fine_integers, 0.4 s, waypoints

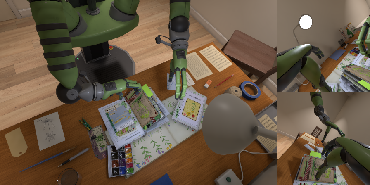R 646 -109 133, 8 47 -88, 21 85 48, 62, tips 15 1 145, 23 78 143, 6 79 144. L 731 63 188, 46 -20 -87, -76 42 -50, 118, tips 15 27 141, 23 -110 144, 6 -110 144. Camera 918 -281 734, -37 32 -87, 50 86 10
64622,-10906,13342,3556,29994,7668,6241,1499,119,14517,2289,7816,14333,585,7906,14366,73071,6280,18770,-14227,23757,-6014,11810,1514,2747,14094,2315,-11017,14383,612,-11026,14370

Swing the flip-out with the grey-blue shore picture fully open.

64867,-7569,8191,3506,29969,7615,6179,1498,169,14516,2289,7916,14333,604,7916,14332,73078,6252,18771,-14232,23765,-6005,11810,1510,2746,14094,2316,-11017,14383,612,-11025,14371
